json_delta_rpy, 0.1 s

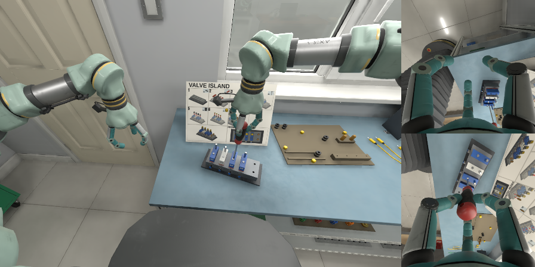R 498 -98 1024, 0 0 -100, 93 -37 0, 25, tips 0 -22 146, 17 9 145, -19 9 146. L 458 278 980, 0 1 -100, 96 27 0, 62, tips 0 39 147, 34 -19 146, -34 -20 146. Base. Head 5 46. Camera 107 8 1393, 69 6 -72, 8 -100 0

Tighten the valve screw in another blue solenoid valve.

{"right": {"position": {"x": 0.4, "y": -0.9, "z": -0.3}, "rotation": {"roll": 0.4, "pitch": 0.1, "yaw": 0.1}, "grip": 0.07}}
